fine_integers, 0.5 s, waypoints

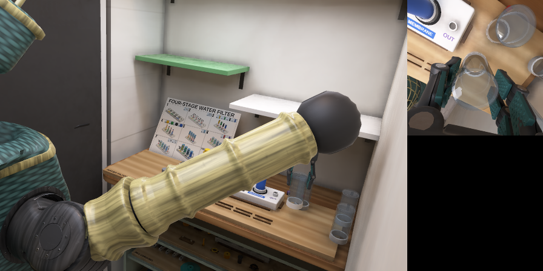R 783 -545 986, 1 0 -100, 16 -99 0, 54. Base. Camera -314 -626 1479, 87 36 -33, 41 -91 9
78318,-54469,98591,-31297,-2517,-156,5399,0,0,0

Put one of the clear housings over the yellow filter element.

77491,-36463,105355,-30364,-8111,-89,4431,1,6,0
